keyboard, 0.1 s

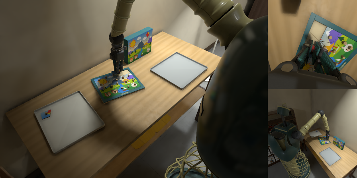R -101 792 1016, 0 100 0, 58 0 -82, 11. Base. Camera 859, 0 69 72, 100 0 0

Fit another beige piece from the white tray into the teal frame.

> d4 f2 w4 x11
